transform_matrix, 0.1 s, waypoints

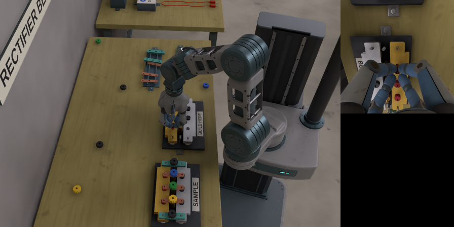R 97 -325 75, 0 0 -100, -50 -86 0, 11, tips 0 -15 157, 15 0 158, 0 15 158, -16 0 157. Base. Camera 960 -83 1122, -64 -19 -75, -30 96 1
matrix: 0.863 -0.504 0.002 0.097 -0.504 -0.863 0.001 -0.325 0.001 -0.002 -1.000 0.075; gripper: 0.011; thumb: 0.000 -0.015 0.157; index: 0.015 0.000 0.158; middle: 0.000 0.015 0.158; ring: -0.016 0.000 0.157
base: 0.000 0.000 0.000

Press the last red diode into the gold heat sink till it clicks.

matrix: 0.862 -0.507 0.003 0.097 -0.507 -0.862 0.003 -0.325 0.001 -0.004 -1.000 0.075; gripper: 0.000; thumb: 0.000 -0.008 0.157; index: 0.008 0.000 0.158; middle: 0.000 0.009 0.158; ring: -0.011 0.000 0.157
base: 0.000 0.000 0.001
